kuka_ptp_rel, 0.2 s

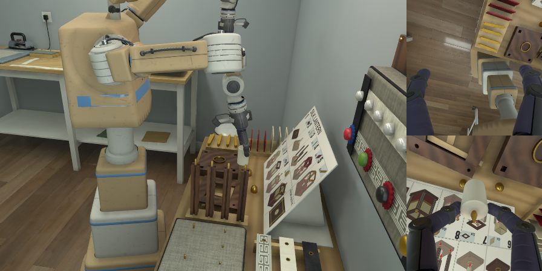R joints 102 27 -110 107 -71 -8 81, 430 -213 152, 24 -1 -97, 4 100 0, 31, tips 0 -24 146, 0 23 146. L joints 141 5 -135 77 -66 57 -117, 434 187 380, 0 0 -100, 0 -100 0, 126, tips 0 75 146, 0 -74 147. Torso joints 597. Base. Camera 127 -1153 668, 15 89 -43, 99 -15 3

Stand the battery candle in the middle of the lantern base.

R: PTP_REL {A1 -0.66, A2 -10.27, A3 -0.15, A4 -0.82, A5 -0.21, A6 -0.40, A7 9.53}
R: GRIP(15.7)
L: PTP_REL {A1 0.22, A2 -0.22, A3 -0.24, A4 -0.33, A5 -0.10, A6 0.45, A7 -0.29}
SET_torso({t1 -2.0})
